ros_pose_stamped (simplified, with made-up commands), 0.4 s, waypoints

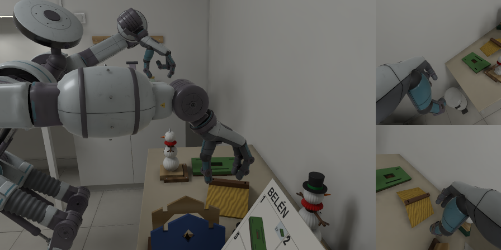R 728 -562 148, -1 2 -100, 97 23 -1, 65, tips 21 15 153, 34 100 154, 9 101 155. L 587 23 323, 0 1 -100, -99 12 0, 41, tips 22 -16 147, 22 -101 148, 9 -54 93. Base. Camera 549 -1213 522, 12 94 -33, 99 -13 -1
right_pose: {position: {x: 0.7283, y: -0.5618, z: 0.1482}, orientation: {x: -0.622, y: -0.783, z: -0.004, w: 0.011}}
right_gripper: {position: 0.0646}
right_thumb: {thumb_x: 0.0213, thumb_y: 0.0155, thumb_z: 0.1534}
right_index: {index_x: 0.0339, index_y: 0.1003, index_z: 0.1544}
right_middle: {middle_x: 0.0090, middle_y: 0.1006, middle_z: 0.1547}
left_pose: {position: {x: 0.5871, y: 0.0233, z: 0.3228}, orientation: {x: -0.664, y: 0.748, z: 0.001, w: 0.003}}
left_gripper: {position: 0.0414}
left_thumb: {thumb_x: 0.0218, thumb_y: -0.0155, thumb_z: 0.1465}
left_index: {index_x: 0.0217, index_y: -0.1006, index_z: 0.1484}
left_middle: {middle_x: 0.0085, middle_y: -0.0540, middle_z: 0.0928}
base: {forward: 0.0000, left: 0.0000, turn_left: 0.000}

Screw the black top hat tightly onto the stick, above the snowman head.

right_pose: {position: {x: 0.7646, y: -0.6311, z: 0.0974}, orientation: {x: -0.749, y: -0.663, z: 0.000, w: -0.001}}
right_gripper: {position: 0.0647}
right_thumb: {thumb_x: 0.0214, thumb_y: 0.0152, thumb_z: 0.1534}
right_index: {index_x: 0.0339, index_y: 0.1005, index_z: 0.1545}
right_middle: {middle_x: 0.0089, middle_y: 0.0999, middle_z: 0.1547}
left_pose: {position: {x: 0.5870, y: 0.0232, z: 0.3229}, orientation: {x: -0.664, y: 0.748, z: 0.001, w: 0.003}}
left_gripper: {position: 0.0412}
left_thumb: {thumb_x: 0.0217, thumb_y: -0.0152, thumb_z: 0.1466}
left_index: {index_x: 0.0217, index_y: -0.1008, index_z: 0.1484}
left_middle: {middle_x: 0.0085, middle_y: -0.0540, middle_z: 0.0929}
base: {forward: 0.0001, left: 0.0000, turn_left: 0.000}
